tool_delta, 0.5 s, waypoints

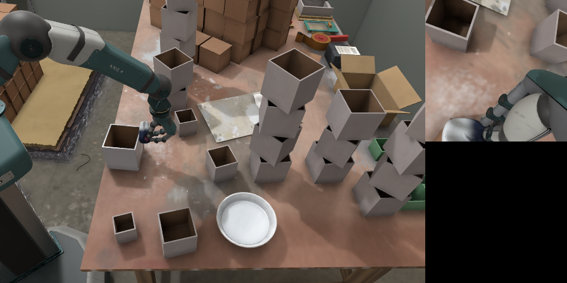R -141 818 746, -60 80 7, 79 60 -9, 0, tips 11 36 124, 23 45 124, 5 49 126. Base. Camera 1709, 6 74 67, 100 -8 0

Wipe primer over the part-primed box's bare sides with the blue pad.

R520551575500500500500t505517494i496492497m500493496 B500500500
